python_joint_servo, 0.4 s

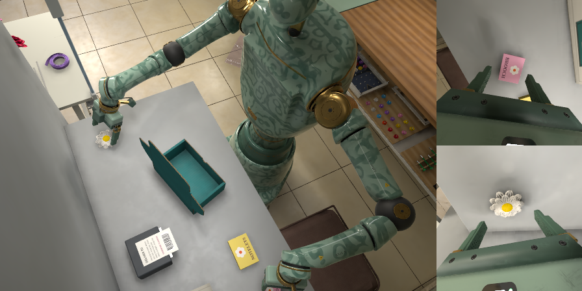R joints 59 17 -32 67 62 -99 -143, 677 -208 56, 39 9 -91, -24 97 0, 102. L joints 49 84 -54 97 97 -86 93, 430 558 64, 12 18 -98, 80 -60 -1, 74. Torso joints 290. Base. Camera 688 478 1117, -30 -36 -88, -85 51 8
right.servo_j([1.028, 0.292, -0.552, 1.178, 1.088, -1.720, -2.488])
right.gripper.move(0.102)
left.servo_j([0.858, 1.472, -0.947, 1.691, 1.691, -1.497, 1.625])
left.gripper.move(0.074)
torso.move(0.290)
base.move(0.000, 0.000, 0.000)

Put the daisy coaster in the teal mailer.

right.servo_j([1.028, 0.291, -0.552, 1.176, 1.087, -1.719, -2.489])
left.servo_j([0.846, 1.467, -0.954, 1.685, 1.671, -1.473, 1.613])
base.move(0.000, 0.000, 0.001)
